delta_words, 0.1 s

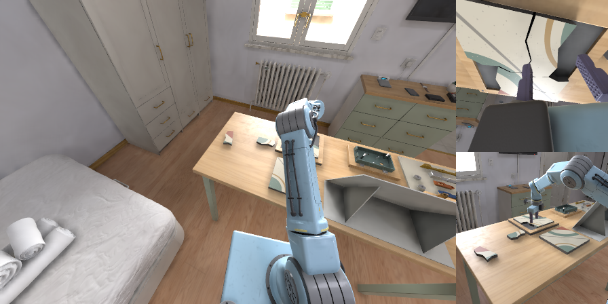R 404 595 612, 6 100 -1, -100 6 5, 59. Base. Camera 659, 0 75 66, 100 0 0

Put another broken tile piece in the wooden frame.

R left 24 up 13 away 9 ccw 11 open 1 B500500500
